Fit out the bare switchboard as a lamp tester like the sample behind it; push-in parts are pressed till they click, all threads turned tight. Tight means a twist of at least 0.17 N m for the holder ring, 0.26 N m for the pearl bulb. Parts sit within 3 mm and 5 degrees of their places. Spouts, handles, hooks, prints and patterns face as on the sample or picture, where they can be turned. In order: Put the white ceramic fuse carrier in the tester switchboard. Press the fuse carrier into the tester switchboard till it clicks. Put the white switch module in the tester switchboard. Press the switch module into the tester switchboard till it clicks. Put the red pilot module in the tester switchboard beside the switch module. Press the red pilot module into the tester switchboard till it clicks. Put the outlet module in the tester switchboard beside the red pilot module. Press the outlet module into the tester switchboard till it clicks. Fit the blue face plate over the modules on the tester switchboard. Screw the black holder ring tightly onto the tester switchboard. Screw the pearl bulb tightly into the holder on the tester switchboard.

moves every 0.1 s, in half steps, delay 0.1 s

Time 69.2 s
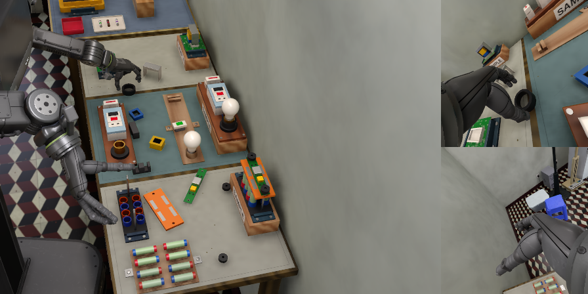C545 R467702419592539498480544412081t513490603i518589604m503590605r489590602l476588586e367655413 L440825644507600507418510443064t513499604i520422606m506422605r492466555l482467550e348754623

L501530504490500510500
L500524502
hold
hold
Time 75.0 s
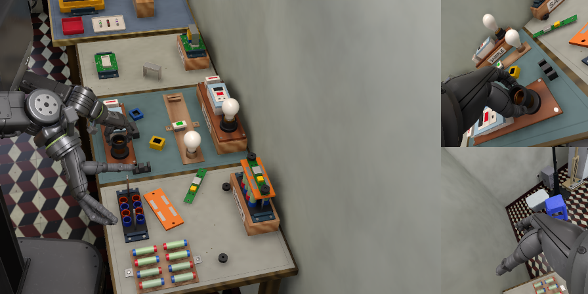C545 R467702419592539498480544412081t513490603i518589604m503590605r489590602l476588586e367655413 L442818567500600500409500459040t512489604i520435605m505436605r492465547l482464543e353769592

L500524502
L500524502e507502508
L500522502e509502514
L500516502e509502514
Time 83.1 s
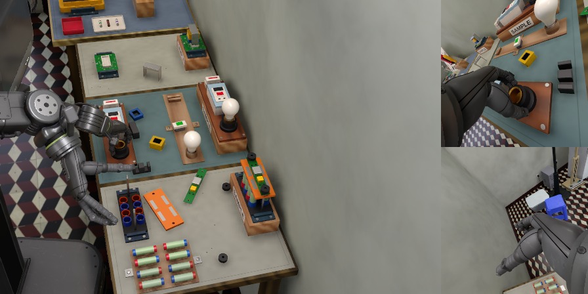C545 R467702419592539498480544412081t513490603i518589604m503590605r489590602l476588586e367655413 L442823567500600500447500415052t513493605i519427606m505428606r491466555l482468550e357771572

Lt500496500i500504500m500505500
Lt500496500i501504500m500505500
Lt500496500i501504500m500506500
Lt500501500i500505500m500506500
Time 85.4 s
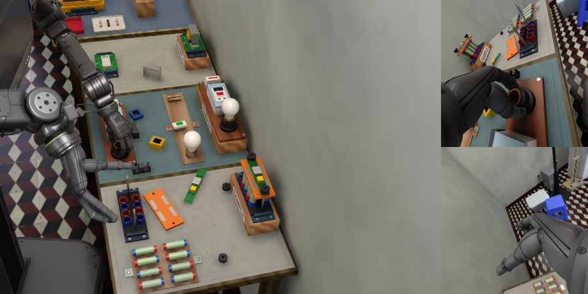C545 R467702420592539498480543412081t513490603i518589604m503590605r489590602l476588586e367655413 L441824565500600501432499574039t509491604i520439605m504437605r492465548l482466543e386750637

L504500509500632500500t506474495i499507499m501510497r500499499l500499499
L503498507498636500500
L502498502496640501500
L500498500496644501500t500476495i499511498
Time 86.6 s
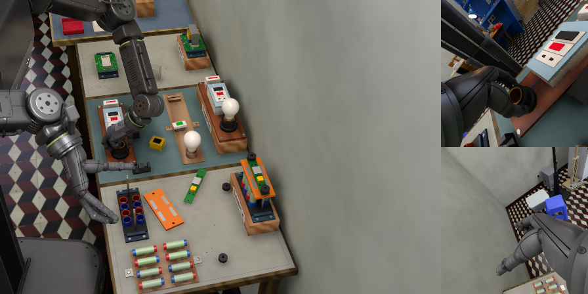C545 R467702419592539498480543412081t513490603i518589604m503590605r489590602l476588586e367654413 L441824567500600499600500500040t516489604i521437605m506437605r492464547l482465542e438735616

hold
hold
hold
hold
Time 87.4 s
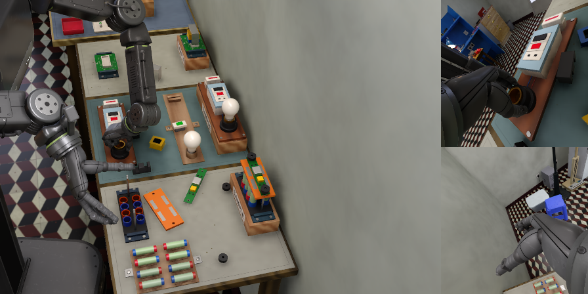C545 R467702419592539498480544412081t513490603i518589604m503590605r489590602l476588586e367654413 L441824567500600500595500470040t513489604i521437605m506436605r492464547l482465542e445730608

L500500498500498500500t500501500i500498500m500499500
Lt500502500i500498500m500498500
Lt500503500i500498500m500498500
L500500500500498500500t499507500i499491500m500491500r500500502l500501503
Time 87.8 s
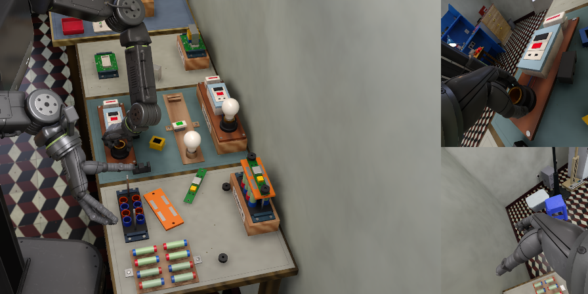C545 R467702419592539498480544412081t513490603i518589604m503590605r489590602l476588586e367654413 L441824567500600500596500471045t514491604i521434605m506433606r492464547l482465542e445730608

L498498500500492500500t499507500i499487500m499490500r500501503
L498498502500472500500t499505500i499490500r500502506l501502505
L498498502500444500500i499497500l500501502e485500533
L498500502500410500500m500499500r500500503
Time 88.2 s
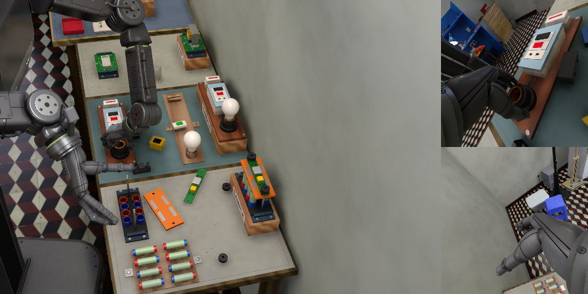C545 R467702419592539498480544412081t513490603i518589604m503590605r489590602l476588586e367654413 L441824566500600500597500476062t513498604i520422606m505424606r492465550l482466545e445731608

L498500502500384500500r500500503l500500501
L498500502500370500500r500500502e446498587
L500498502500362500500
L500498500498360500500t500499500r500500501l500500501
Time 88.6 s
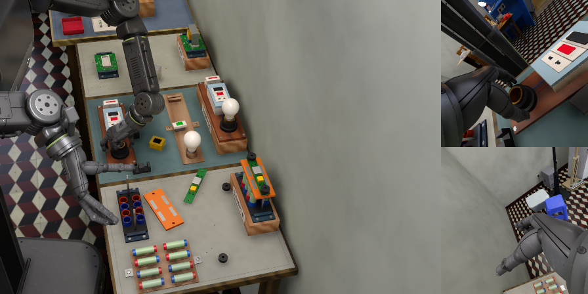C545 R467702419592539498480544412081t513490603i518589604m503590605r489590602l476588586e367654413 L441824566500600500595500532063t513499604i520423606m505423606r492466554l482467547e439731619

L502498500498358498500l500500501e433488582
L502498502498360498500l500500501
L501500504500364498500l501500502
L498498502498382500500e469476540
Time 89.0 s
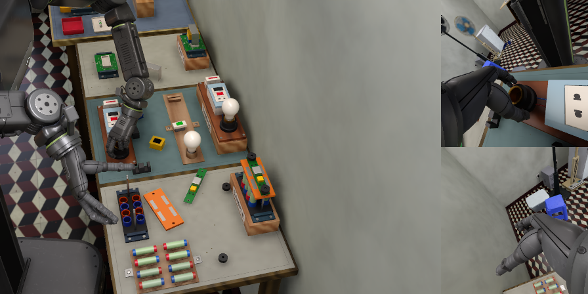C545 R467702419592539498480544412081t513490603i518589604m503590605r489590602l476588586e367654413 L442824566500600501545499589062t513498604i520423606m505423606r492466555l482467548e429729632

L495496495496402501500e449506536
L494494490492418500500
L495496493494424499500
L498498500498412498500
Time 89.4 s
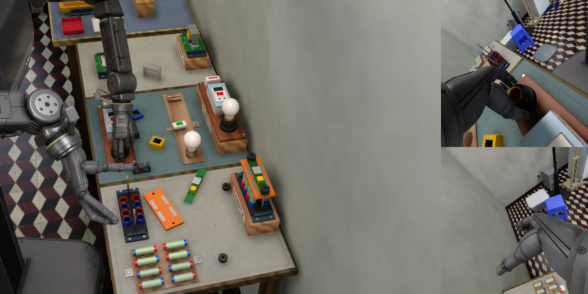C545 R467702419592539498480544412081t513490603i518589604m503590605r489590602l476588586e367655413 L441824566499600501486499599062t513498604i520423606m505423606r492466555l482467550e420729639

L501498504500398498500
L504500509502382498500
L506500511503370497500
L506498511503362497500
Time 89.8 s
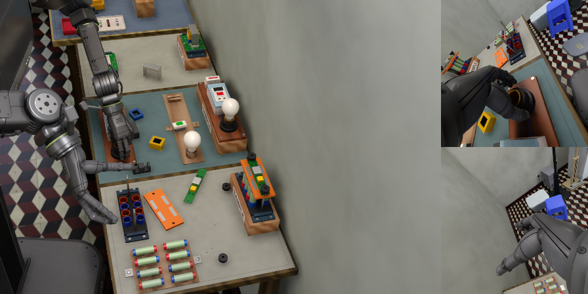C545 R467702419592539498480544412081t513490603i518589604m503590605r489590602l476588586e367655413 L441824565498600500439499579062t513498604i520423606m505423606r492466555l482467550e399742641

L504498509501356496500e379594418
L500498508501354496500e396594395
L499500506500354498500e410594370
L497498503502356498500e402594329
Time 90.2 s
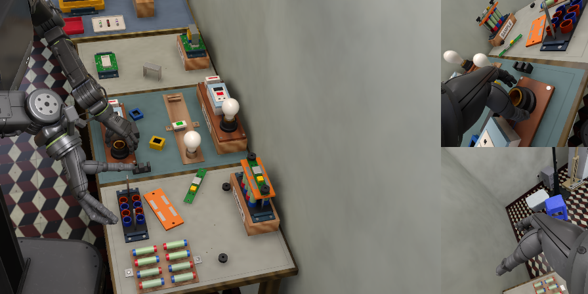C545 R467702419592539498480544412081t513490603i518589604m503590605r489590602l476588586e367654413 L442824566499600499401499515062t513498604i520423606m505423606r492466555l482467550e379757630

L496498501502360498500e393584278
L493500503502370500500e395560240
L489502504502386502500e420528237
L485506505503414505500e452504287
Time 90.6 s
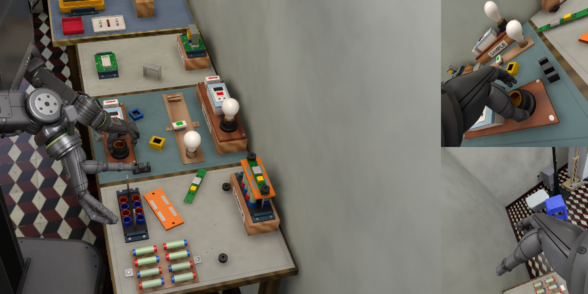C545 R467702419592539498480544412081t513490603i518589604m503590605r489590602l476588586e367654413 L444823566502600499419501441062t513498604i520423606m505423606r492466555l482467550e363771599

L485506503503448505500e480496367
hold
L496502501
hold
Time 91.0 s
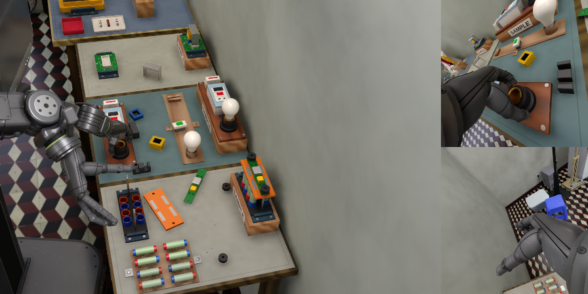C545 R467702418592539498480544412081t513490603i518589604m503590605r489590602l476588586e367655413 L442824567500600500446500416062t513498604i520423606m505423606r492466555l482467550e357772573

hold
Lt500497500i500501500m500503500
Lt500495500i500503500m500505500
Lt500495500
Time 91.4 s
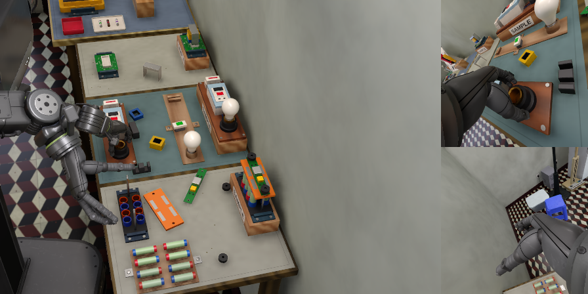C545 R467702419592539498480544412081t513490603i518589604m503590605r489590602l476588586e367655413 L442824567500600500447500415061t513498604i520423606m505423606r492466555l482467550e357772572

Lt500495500i500503500m500505500
Lt500495500i500503500m500505500
Lt500495500i500503500m500505500
Lt500496500i500503500m500505500
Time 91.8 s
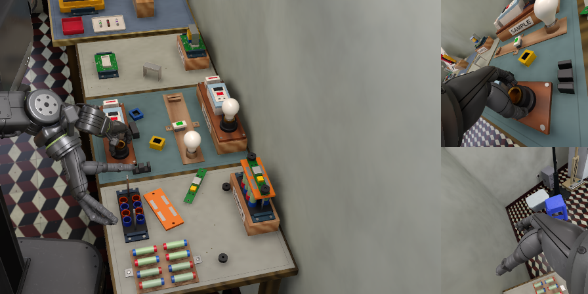C545 R467702419592539498480544412081t513490603i518589604m503590605r489590602l476588586e367655413 L442824567500600500447500415050t513492604i520427606m505430606r492466555l482467550e357772572

Lt500501500i500504500m500505500
Lt500501500m500506500
Li500504500m500501500
Li500505500m500500499
hold
Li500505500
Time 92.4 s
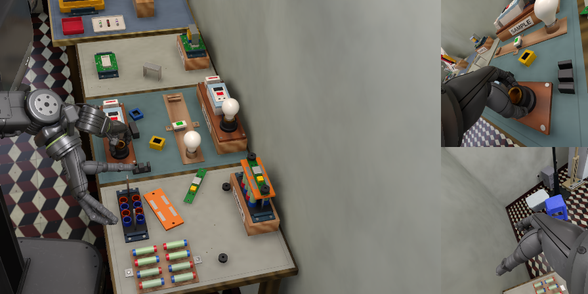C545 R467702419592539498480544412081t513490603i518589604m503590605r489590602l476588586e367655413 L442824567500600500447500415045t513492604i520434606m505433606r492466555l482467550e357772572

Lt500494499i500503499m500504499
Lt501483498i500508498m500509498r500500498l500500498
Lt502474495i499513497m500513497
L498500502500504500500t502473494i499514497m500513496r500500497
L500498502500526500500t502473494i498515497m500514496l500500498e495500542
L500500500500554500500t502473494i498516497r500500498
L500500502498586500500t502477496i499514498m500513497r500500498l501500498
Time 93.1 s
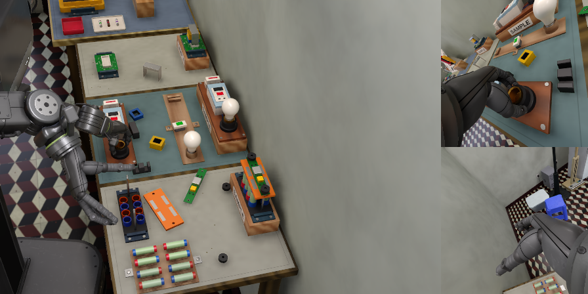C545 R467702419592539498480544412081t513490603i518589604m503590605r489590602l476588586e367655413 L442824567500600500444500417040t512488604i520435605m505435605r492466553l482467548e357772574

L500500500498610500500t502481497i499511499m500510498r500500498l501499498e493484654
L500500500498626500500r500500498
L498500500500632500500t503477495i499511497m499511497r500500498l500500498
L498500500500634500500t504474494i499513497m499512496r500500498l500500498e569442693
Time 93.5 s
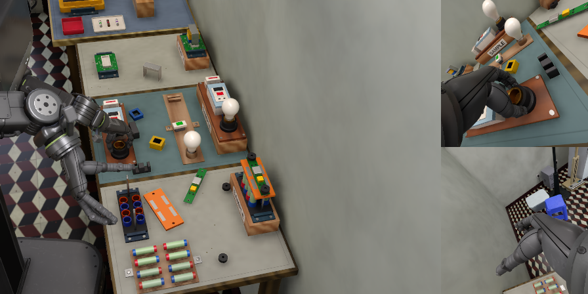C545 R467702419592539498480544412081t513490603i518589604m503590605r489590602l476588586e367655413 L442824567500600500409500458041t512490605i520436606m506436605r492466550l483466545e356770595

L498500498498636500500t504471493i499514497m500513496
L498500498498636502500r499499498
L498500500498636502500l500499499
L498500500498634502500t506471493
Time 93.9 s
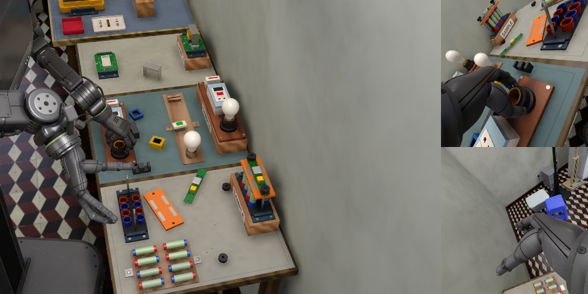C545 R467702419592539498480544412081t513490603i518589604m503590605r489590602l476588586e367654413 L442824566500600501405500533040t510490604i520437605m505436605r492466548l482466544e369760625

L498500502498632502500
L499500504498632502500
L501500506500630500500t508469493i498510497r500499499
L501500506500630500500e618458487
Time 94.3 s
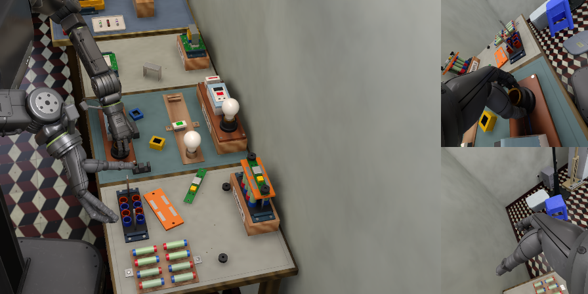C545 R467702420592539498480543412081t513490603i518589604m503590605r489590602l476588586e367654413 L441824566499600501454499589040t510491604i520439605m505437605r491465547l482465543e396744640

L501500504498632500500
L500498502496636501500i498514497r500499500
L498498502495638503500
L498500500498638502500t501472493i499515497e583514430
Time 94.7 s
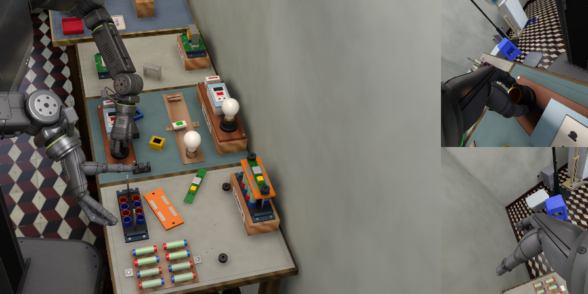C545 R467702418592539498480544412081t513490603i518589604m503590605r489590602l476588586e367655413 L441825566501600502525498597040t515489604i519436605m505436605r492465547l482465543e413740637

L498500502500634502500
L500500500500620502500e583494428
L500498500500602502500e580482435
L500498502502580500500e572474444
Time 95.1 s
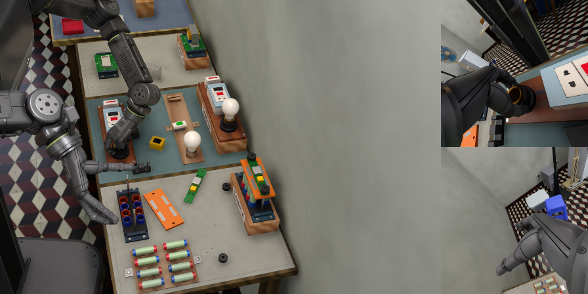C545 R467702419592539498480544412081t513490603i518589604m503590605r489590602l476588586e367655413 L441825566500600500584500554040t515489604i520436605m505436605r492464547l482465543e425741627

L500498502502562500500t500472493e557474453
L500500502502550500500e548474459
L500500502500544500500t498475495i499513498m500511497e543476462
L500500500500540500500t498473494i498514498m500512497e539476461
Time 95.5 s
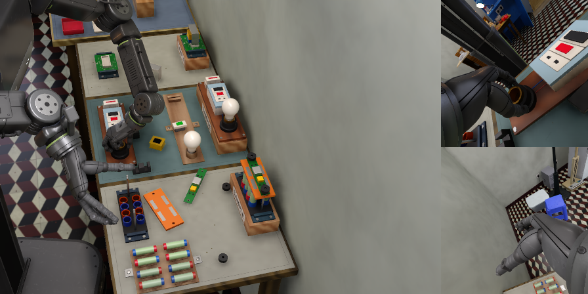C545 R467702419592539498480544412081t513490603i518589604m503590605r489590602l476588586e367654413 L441825567500600500598500517040t515489604i520436605m505436605r492464547l482465543e435737619

L500500500500538500500t498472493i498515497e537476463
L500500502500538500500e535478463
L500500500500536500500m500513496
L500500500500534500500
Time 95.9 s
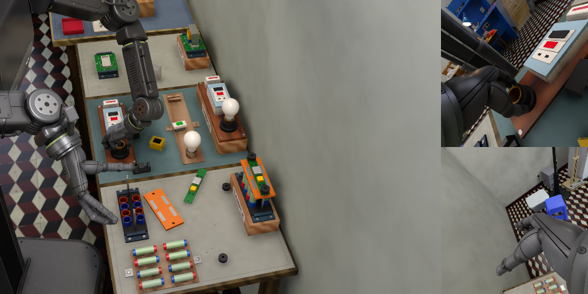C545 R467702419592539498480544412081t513490603i518589604m503590605r489590602l476588586e367655413 L441825567500600500600500496040t515488604i520435605m505436605r492464547l482465543e441733613

L500500500500532500500e521488470
L500500500500530500500e523482468
L500500500500528500500t496473493
hold
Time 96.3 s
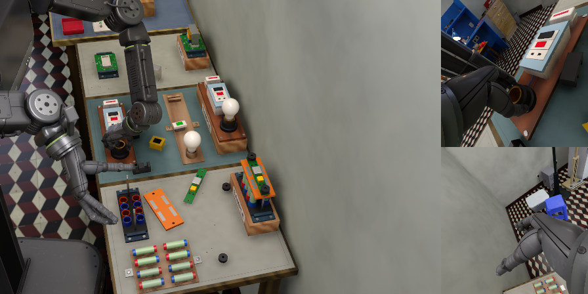C545 R467702419592539498480544412081t513490603i518589604m503590605r489590602l476588586e367655413 L441825567500600500597500478040t517488604i519435605m505436605r492464547l482465543e445731609

hold
L500500502500506500500t492473493
hold
Lt491473493i500516497
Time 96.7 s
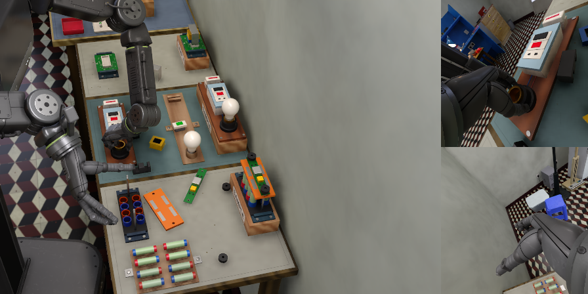C545 R467702419592539498480544412081t513490603i518589604m503590605r489590602l476588586e367655413 L441825567500600500596500471040t518488604i519435605m505436605r492464547l482465543e446730607

hold
L500500500500508500500t491470491i500518496m501515495
L500500500500520500500t491469491
L500500500500524498500t490469491
hold
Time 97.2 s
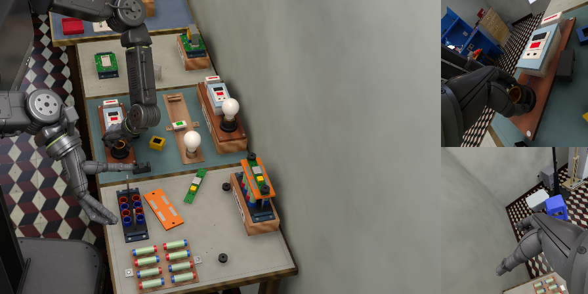C545 R467702419592539498480544412081t513490603i518589604m503590605r489590602l476588586e367655413 L441825567499600500595501467039t517488604i521436605m505436605r492464547l482465543e446730606

hold
L500500500500506500500t488470490
hold
Lt487470490
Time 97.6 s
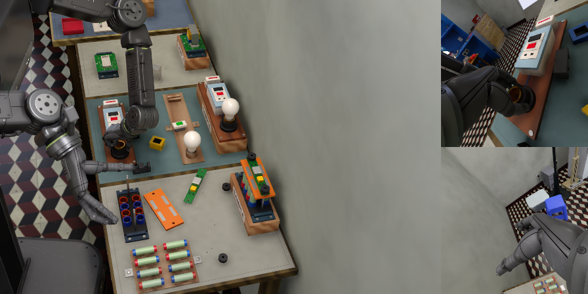C545 R467702419592539498480544412081t513490603i518589604m503590605r489590602l476588586e367655413 L441825567500600500592500461038t518487604i521436605m505436605r492464547l482465543e447730605

Lt492477495i499513498m500512497
L498500500500502500500t496492499i500504499m500504499
L498500500500498500500t500501500i500499500m500499500
L498500500500496500500t499501500i500499500
L498500500500492500500t499502500i500499500m501498500
L498500502500492500500t499502500i500498500m500498500
L498498502500492500500t498506500i500495500m500495500r500501501l500500501
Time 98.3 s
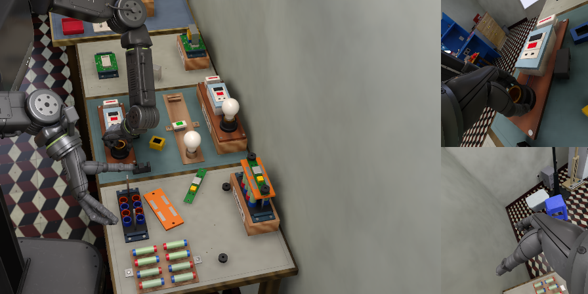C545 R467702419592539498480544412081t513490603i518589604m503590605r489590602l476588586e367655413 L441825567500600500593500463043t519489604i521433605m504433605r492464547l482465543e446730605

Lt497510500i499489500m500489500r500502503l501502502
L498496502t496513500i499486500m501486500r500502505l500502504
L498482502t496509500m501490500l500501503
L500466502i499495500l500500502
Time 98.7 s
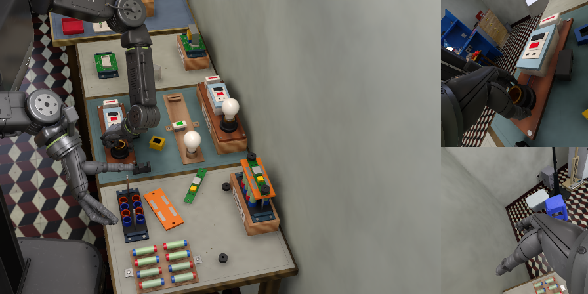C545 R467702419592539498480544412081t513490603i518589604m503590605r489590602l476588586e367655413 L441824567500600500594501466062t516498605i521423606m505423605r492466550l482467545e446730606

L500454502t498501500r500500502l500500501e507466516
L500452502498496500500l500500501e506466518
L498464502500474500500r500500502l500500501e498476526
L498478502500446500500r500500502l500500501e485490540
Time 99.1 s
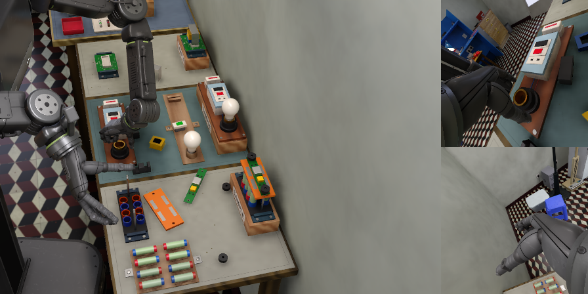C545 R467702419592539498480544412081t513490603i518589604m503590605r489590602l476588586e367654413 L441818567500600500594500467072t513503604i520418606m505419605r492466553l482467547e447726608

L498490502500414500500l500500501e471498559
L498496502500390500500r500500502l500500501e457502575
L498498502500376500500r500500501l501500501
L498496502498370500500l501500501e438498589
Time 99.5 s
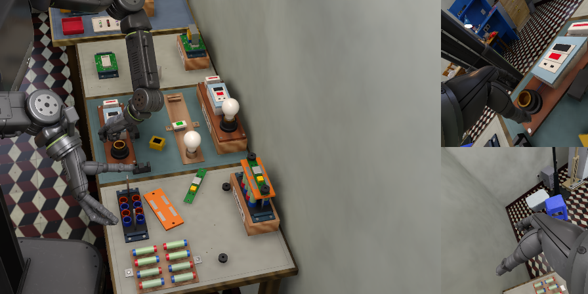C545 R467702419592539498480544412081t513490603i518589604m503590605r489590602l476588586e367654413 L441816566500600500600500506072t513503604i520418606m505419605r492466555l482467548e443725617

L499496504498366500500
L499496504498366500500l500500501
L499496504498364500500e432484575
L500498502498368500500
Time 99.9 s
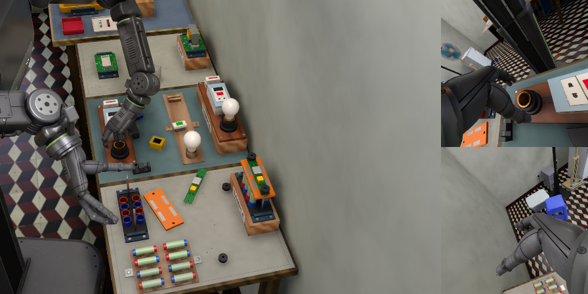C545 R467702419592539498480544412081t513490603i518589604m503590605r489590602l476588586e367654413 L441815567500600501570499571072t513503604i520418606m505419605r492466555l482467549e433724631

L500496502498378500500
L496496499498392500500e448494542
L493494494496402499500e419528542
L493494494496410499500e397554539
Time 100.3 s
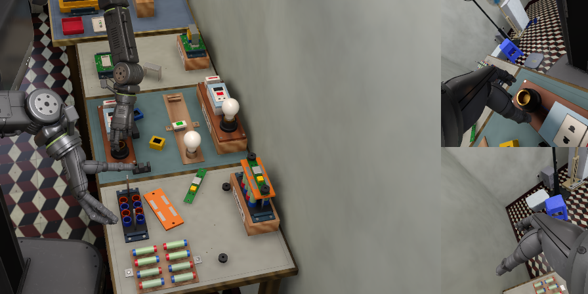C545 R467702419592539498480544412081t513490603i518589604m503590605r489590602l476588586e367655413 L442815567500600502508498600072t513503604i520418606m505419605r492466555l482467550e425721639

L496492499497418497500
L501476504496440491500
L503456505495460485500
L509434504493472476500
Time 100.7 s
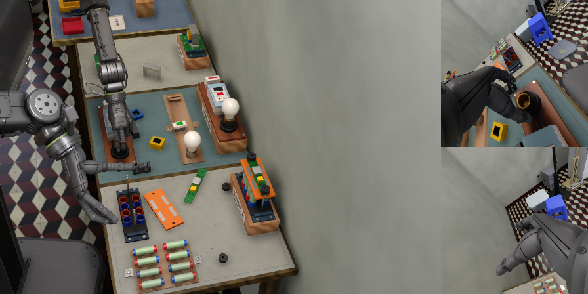C545 R467702419592539498480544412081t513490603i518589604m503590605r489590602l476588586e367654413 L441814566500600500463500593072t513503604i520418606m505419605r492466555l482467550e409729645

L518426504492474472500
L534438505489468473500
L550456505489462477500
L569478505488458481500
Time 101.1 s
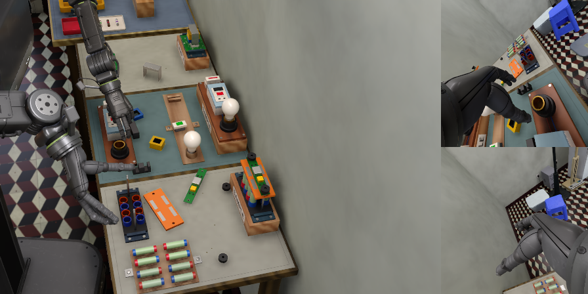C545 R467702419592539498480544412081t513490603i518589604m503590605r489590602l476588586e367654413 L444803567514599497449510585072t513503604i520418606m505419605r492466555l482467550e400728649

L581490505488456481500
L587498507488456481500
L589500505487454483500
L591500505488454487500
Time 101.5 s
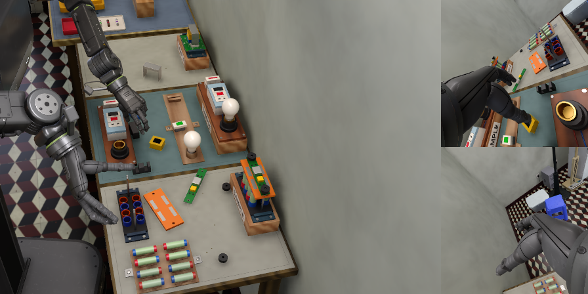C545 R467702419592539498480544412081t513490603i518589604m503590605r489590602l476588586e367654413 L457800568525597495432521570072t513503604i520418606m505419605r492466555l482467550e397733647

L595500506488452489500e515556460
L597500507487452493500
L597500505487452495500
L597500505486452497500
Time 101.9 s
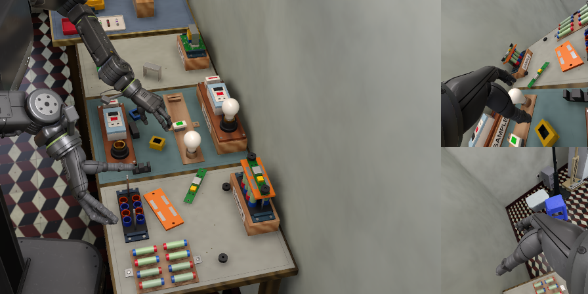C545 R467702419592539498480544412081t513490603i518589604m503590605r489590602l476588586e367654413 L472800569532595495418530549072t513503604i520418606m505419605r492466555l482467550e398742641

L593504504486454499500
L585508504489458506500
L575514502491462512500
L559516503494470517500
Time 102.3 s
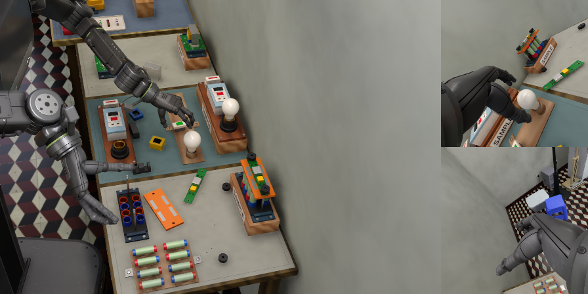C545 R467702419592539498480544412081t513490603i518589604m503590605r489590602l476588586e367654413 L488801570533594496409533524072t513503604i520418606m505419605r492466555l482467550e403750633

L541516501495478515500
L522510501498488510500
L508506500499494506500
hold
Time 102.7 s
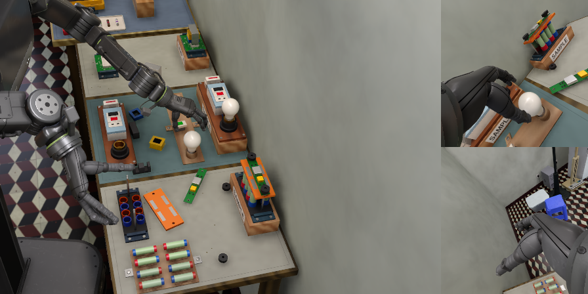C545 R467702419592539498480544412081t513490603i518589604m503590605r489590602l476588586e367654413 L496804570526597498404526509072t513503604i520418606m505419605r492466555l482467550e409753626

hold
hold
hold
L502506502501500504500
L504516501501500513500
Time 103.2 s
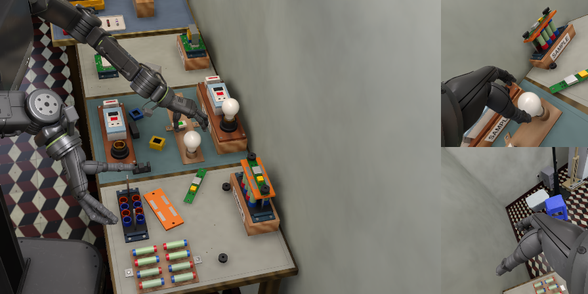C545 R467702419592539498480544412081t513490603i518589604m503590605r489590602l476588586e367654413 L496804570524597498403525508072t513503604i520418606m505419605r492466555l482467550e410754626

L508528502502500521500e533490489
L508536500502500529500
L510536500502500529500
L508534500502500527500
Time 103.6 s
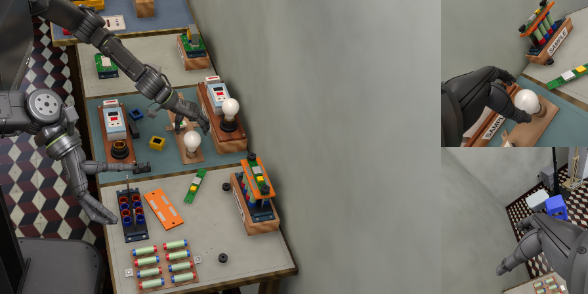C545 R467702419592539498480544412081t513490603i518589604m503590605r489590602l476588586e367654413 L497808570515599499402515508072t513503604i520418606m505419605r492466555l482467550e414753624

L504532501502500521500
L502532500501500515500
L500524500
L500514502501500504500
